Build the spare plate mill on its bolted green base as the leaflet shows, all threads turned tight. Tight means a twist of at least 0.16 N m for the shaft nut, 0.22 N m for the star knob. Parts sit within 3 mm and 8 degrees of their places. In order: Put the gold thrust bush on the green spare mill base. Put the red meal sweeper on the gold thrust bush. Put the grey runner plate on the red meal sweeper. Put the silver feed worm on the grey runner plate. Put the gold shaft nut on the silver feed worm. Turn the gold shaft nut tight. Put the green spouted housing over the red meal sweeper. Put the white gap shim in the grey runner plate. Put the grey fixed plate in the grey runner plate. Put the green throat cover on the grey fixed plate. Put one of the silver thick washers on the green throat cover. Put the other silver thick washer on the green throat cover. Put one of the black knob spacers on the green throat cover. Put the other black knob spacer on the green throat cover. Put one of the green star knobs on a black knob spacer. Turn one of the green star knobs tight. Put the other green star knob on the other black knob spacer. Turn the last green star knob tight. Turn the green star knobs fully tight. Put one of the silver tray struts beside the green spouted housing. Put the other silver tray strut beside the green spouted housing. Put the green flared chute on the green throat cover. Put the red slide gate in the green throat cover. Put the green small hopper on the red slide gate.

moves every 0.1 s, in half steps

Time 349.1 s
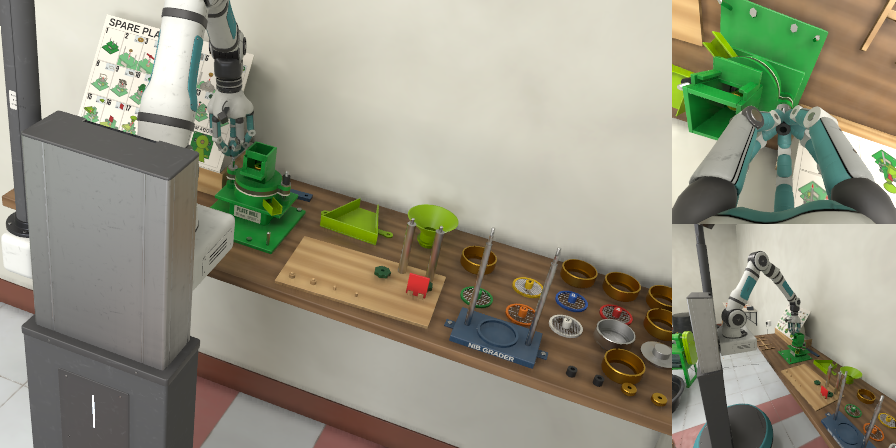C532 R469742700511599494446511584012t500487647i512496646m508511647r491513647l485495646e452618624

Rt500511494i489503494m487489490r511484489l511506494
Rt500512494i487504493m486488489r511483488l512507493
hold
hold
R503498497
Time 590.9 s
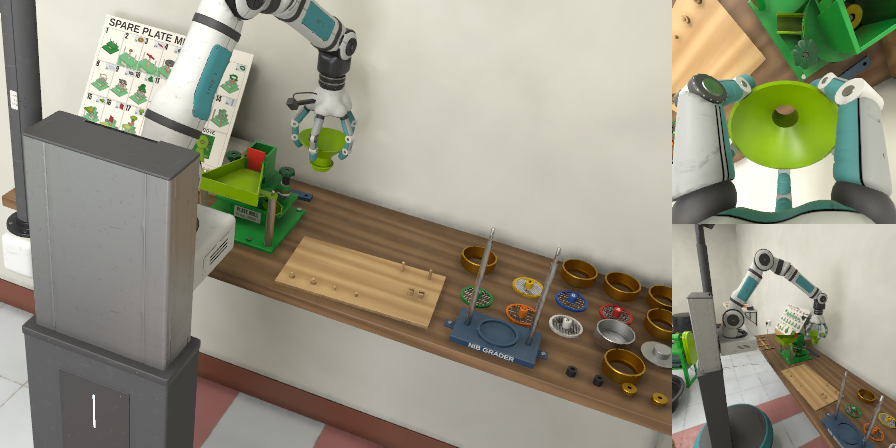C532 R520727692501600500537500593104t500437646i553483646m534547646r466547646l447483646e471619617

R397448509
R396450511
R399456511
R416472509
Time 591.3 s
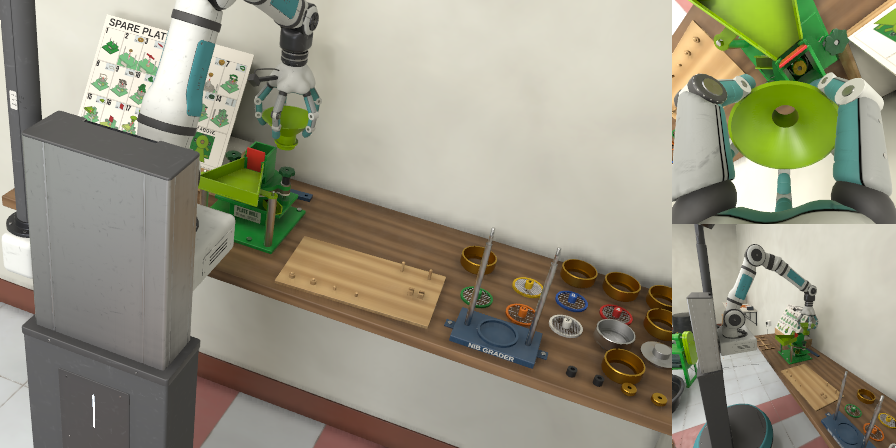C532 R498718695501600499537500593104t500437646i553483646m534547646r466547646l447483646e460613611

R438486505
R469494502
hold
hold
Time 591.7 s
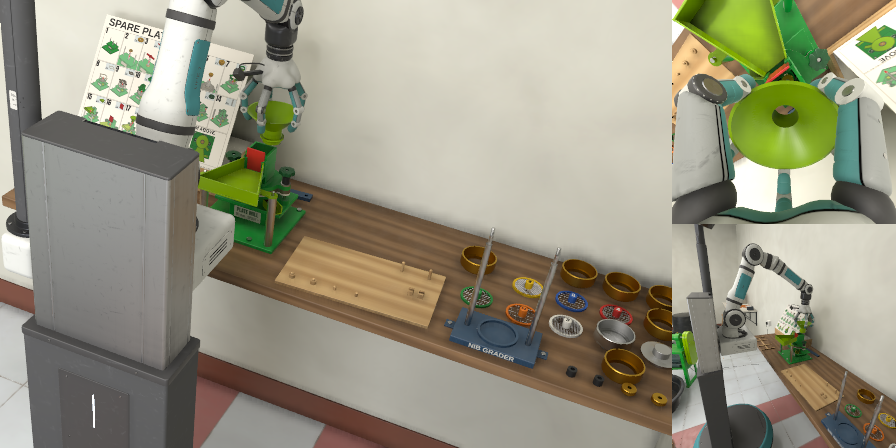C532 R492717696501600499537500593104t500437646i553483646m534547646r466547646l447483646e457613610

hold
R500498497502500501500
R500498497m497495501r503494500l507501500
R495500496500500503500
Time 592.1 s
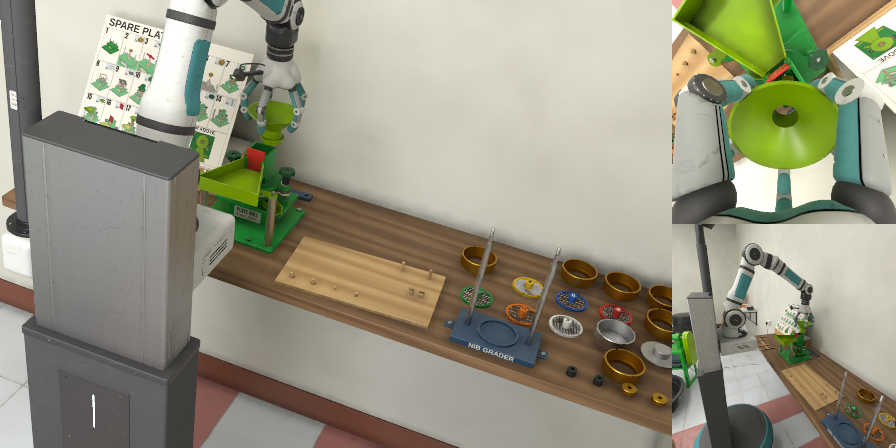C532 R492717696500600500537500593104t500437646i553483646m534547646r466547646l447483646e457612610

R485504493498500509500
R479508490495500512500
R481510492497498510500
R487512494498498509500
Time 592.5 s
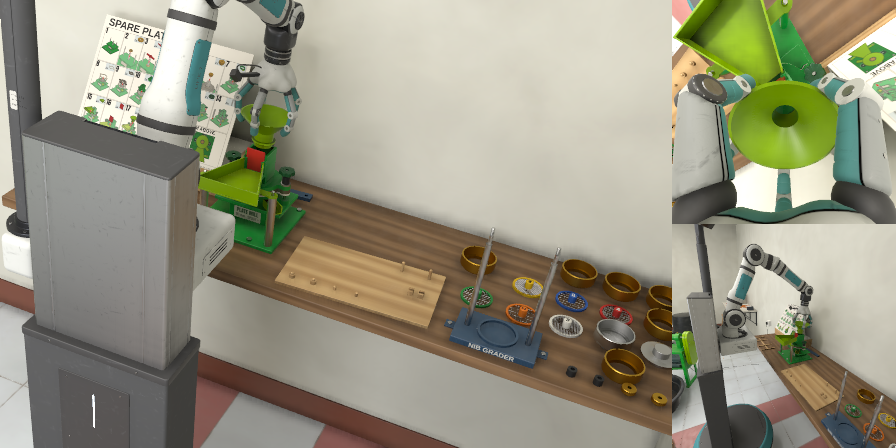C532 R487719695493600497536505593104t500437646i553483646m535548647r466547646l447482646e458613611

R494512495499500504500
R501510496
R504506498
R506502500501500498500
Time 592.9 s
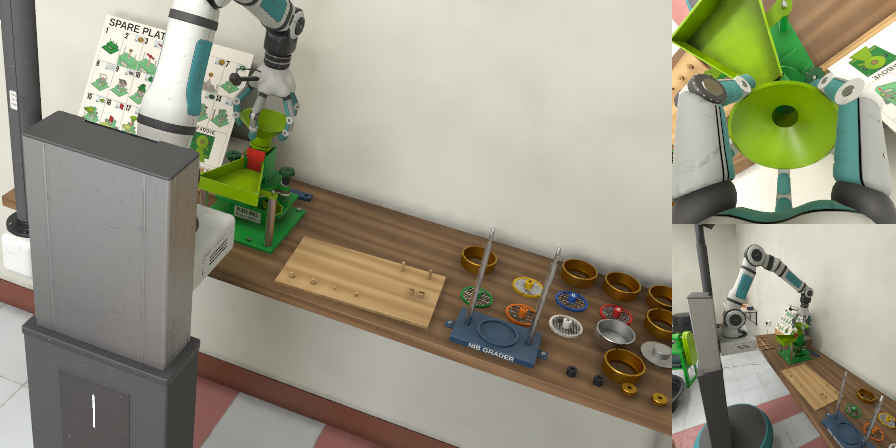C532 R487722695492600497536506593104t500437646i553483646m535548647r466547646l447482646e458613612

R501502498501500496500
R497504495502500494500
R494506495504500493500
R495506493504500493500
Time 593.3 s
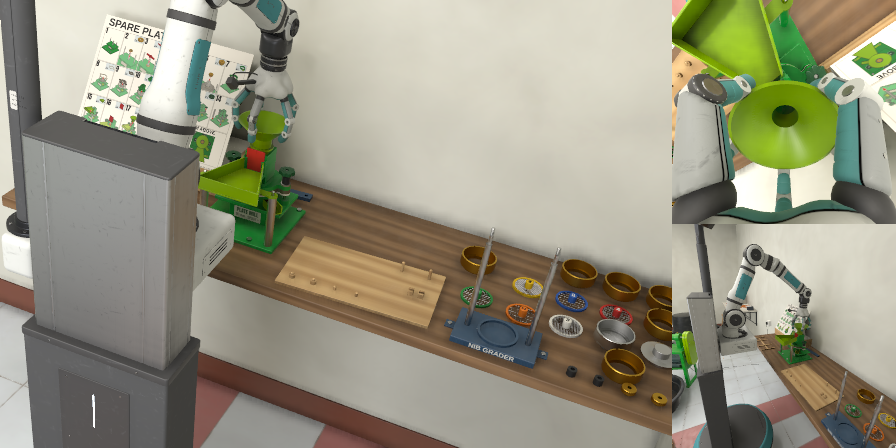C532 R487723694496600499536503593104t500437646i553483646m535548647r466547646l447482646e457613611

R495508493504500493500
R497506495504500495500
R498502496503500497500
hold
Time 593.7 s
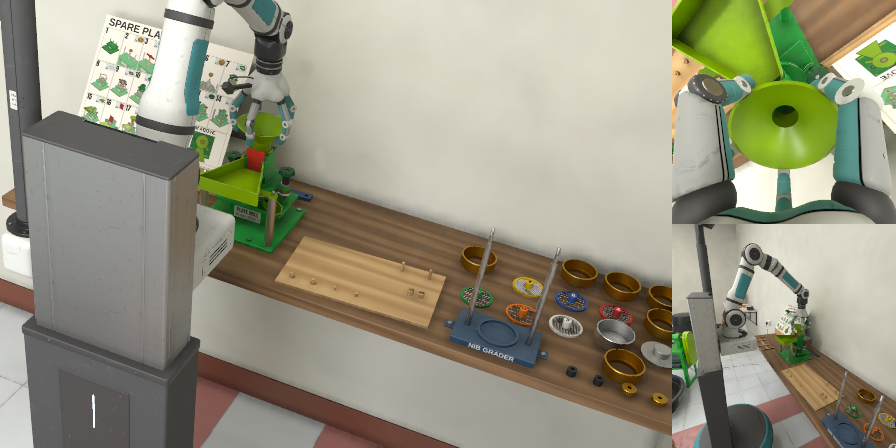C532 R486724694500600501536499593104t500437646i553483646m535548647r466547646l447482646e456612609

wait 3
R502498494
R504500495
R504500495
hold
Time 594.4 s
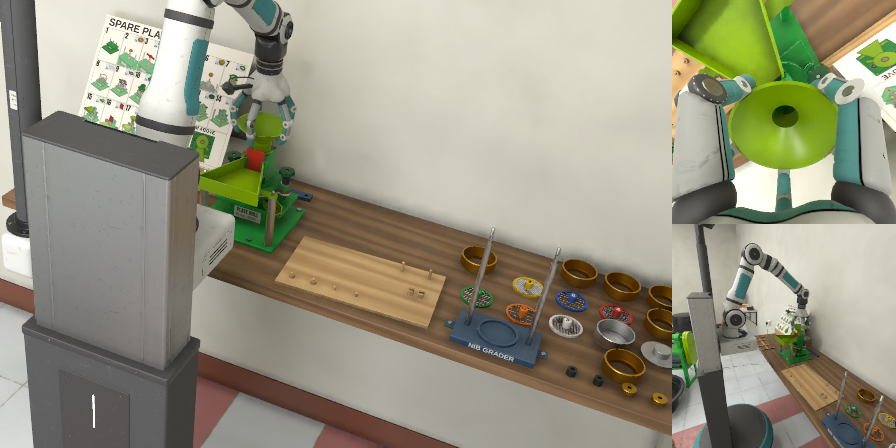C532 R487724694500600501536499593104t500437647i553483646m535548647r466547646l447483646e456612609

hold
Rt500504500i495501500m498495500r503496500l505501500
Rt500502500i498500500m499498500r501498500l502500500
Rt500499500i501500500m500501500r499500500l499500500
Rr499500500
Rt500499500i501500500m500501500r499500500
Rt500499500m501500500r500501500l499499500
Rt500497500i502499500m502502500r499502500l498499500
Rt500493500i508497500m504506500r495507500l492497500
Rt500491500i515494500m507509500r493510500l487496500
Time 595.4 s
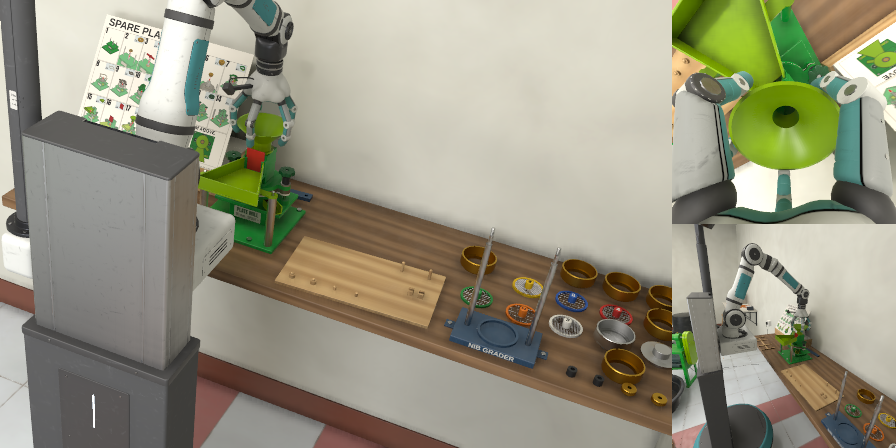C532 R487725694500600501536500593113t500432646i557482646m537551647r463551646l443481646e456612609

Rt500490500i514495500m507510500r493510500l486496500
Rt500490500i512496500m507509500r493509500l487496500
Rt500490500i510497500m506508500r494509500l488496500
Rt500490500i510497500m506508500r493509500l489496500
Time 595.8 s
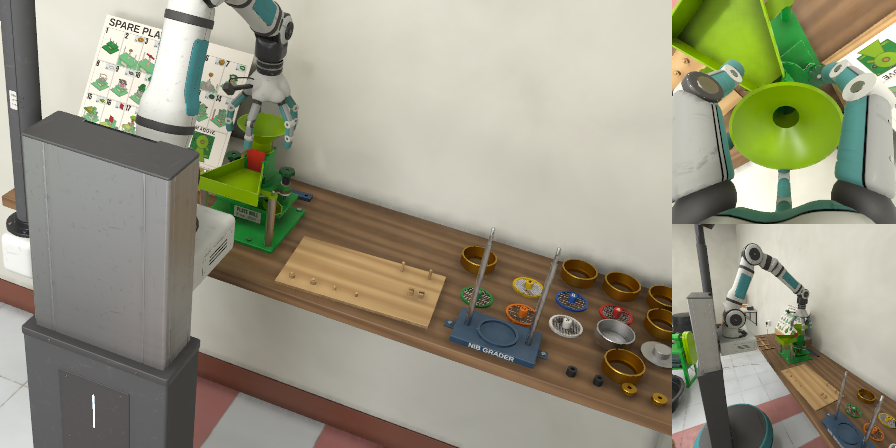C532 R487725694500600501536500593141t500419647i573476647m546563647r455563646l427476647e456612609

Rt500494500
Rt500498500l496499500
Rt500501500
hold
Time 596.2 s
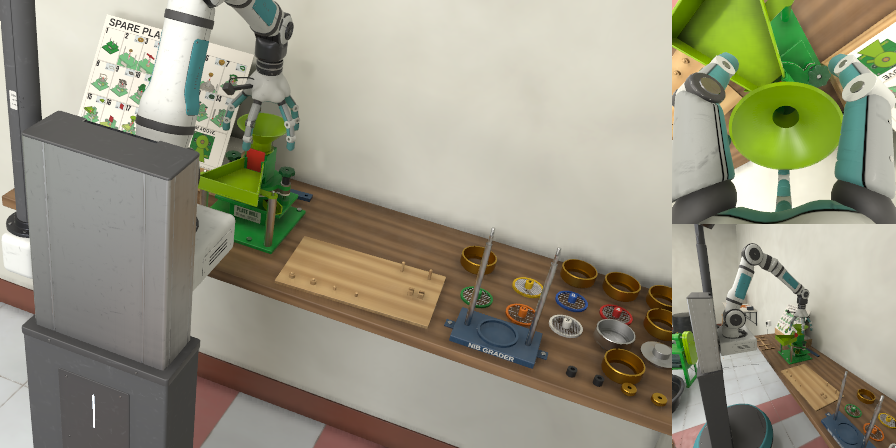C532 R487725694500600501536499593154t500415647i581474646m550569647r450569646l419474647e456612609

Rt500501500
R500496497t500502500i499500500m499499500r501499500l501500500
R500480497
R501458496t500501500
R498442487
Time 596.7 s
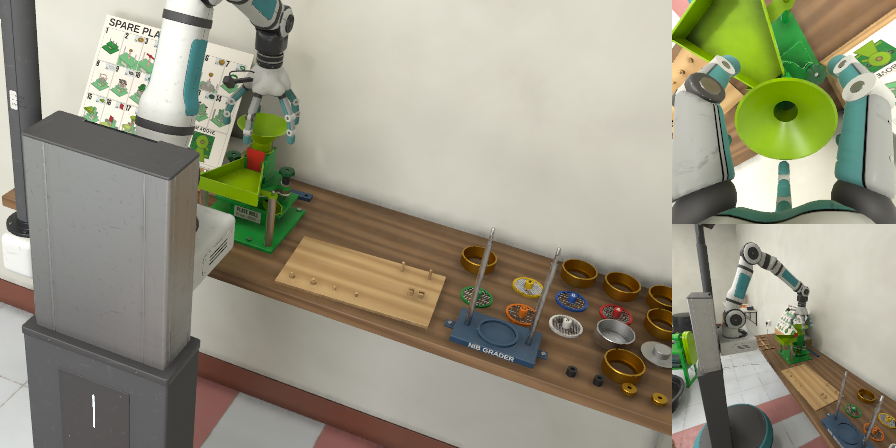C532 R486719693500600501536499593151t500416647i580474647m549567647r451568646l420474647e456612607

R494438479
R487442460
R481448442
R476450429
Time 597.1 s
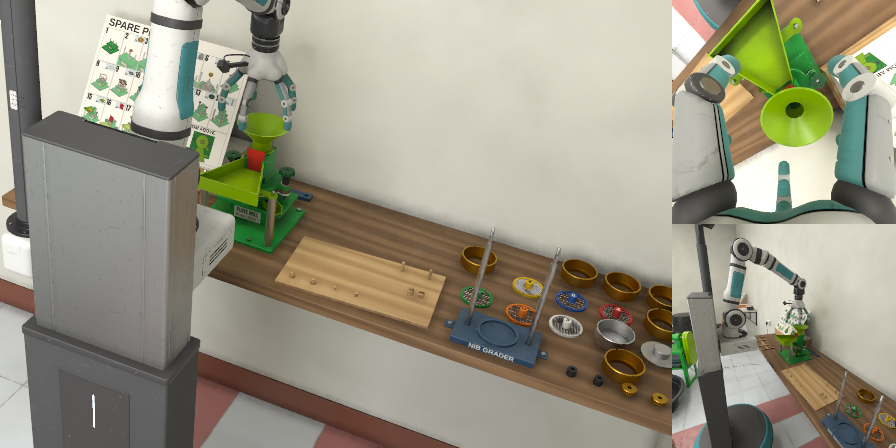C532 R483707684500600501536499593151t500416647i580474647m549567647r451568646l420474647e451609596

R476454429
R480462441
R484470454
R491482474
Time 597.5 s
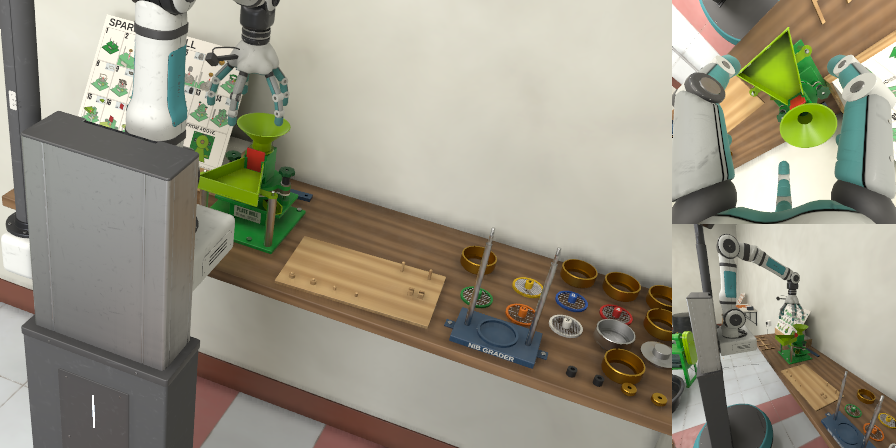C532 R478700673500600501536499593151t500416647i580474647m549567647r451568646l420474647e446607581

hold
hold
hold
hold
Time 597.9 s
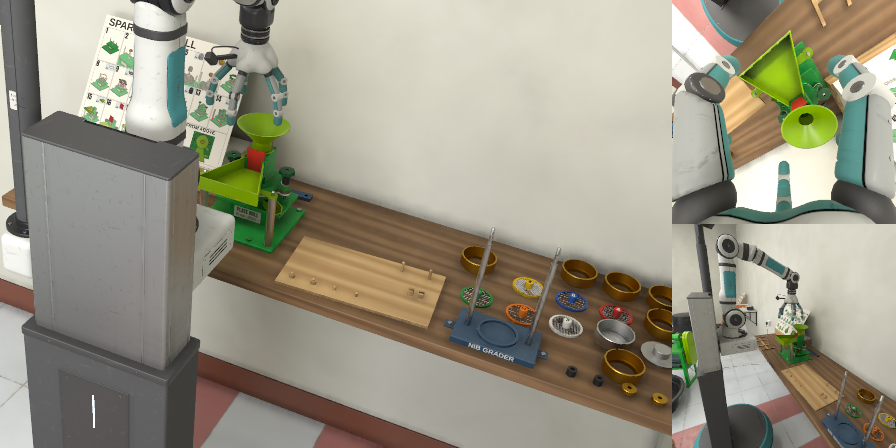C532 R478700672500600501536499593151t500416647i580474647m549567647r451568646l420474647e446607580

hold
hold
hold
hold
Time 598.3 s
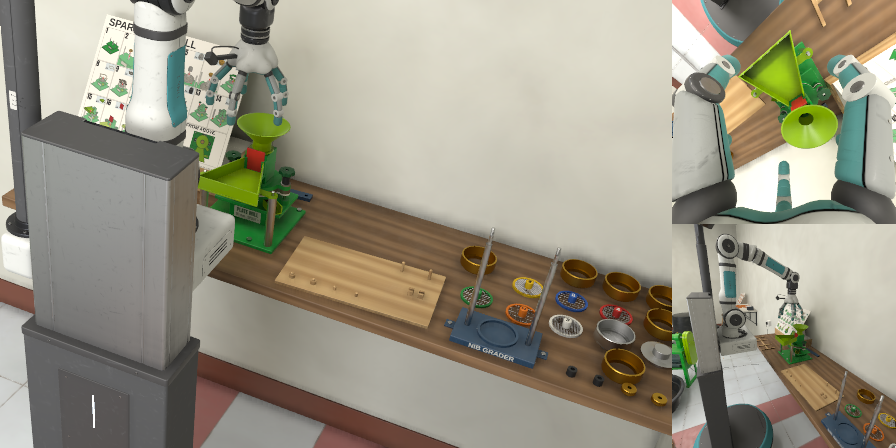C532 R478700672500600501536499593151t500416647i580474647m549567647r451568646l420474647e446607580

hold
hold
hold
hold
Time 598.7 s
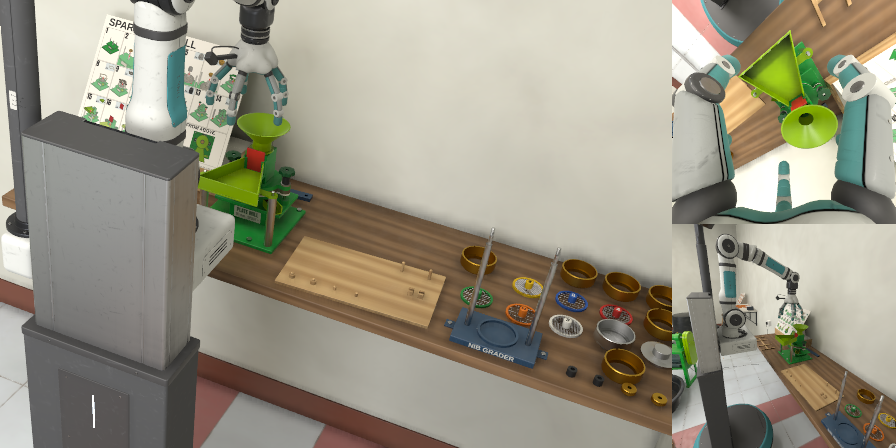C532 R478700672500600501536499593151t500416647i580474647m549567647r451568646l420474647e446607580

done
